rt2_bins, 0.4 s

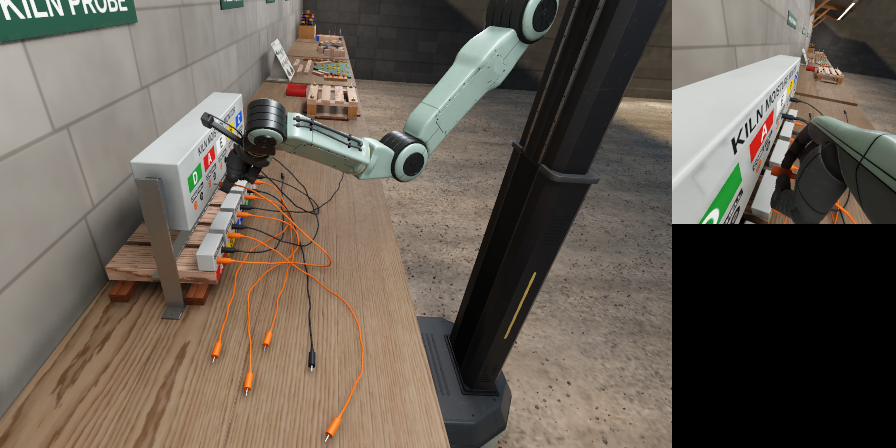R 726 157 216, 47 1 -88, -5 -100 -3, 1, tips 23 41 129, 25 68 131, 8 54 76, -13 51 67. Base. Camera 491 939 622, -3 -85 -53, -100 0 6

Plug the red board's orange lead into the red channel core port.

0 136 128 128 127 127 127 254 128 129 127 128 127 127 128 128 128 128 128 128 128 128 128
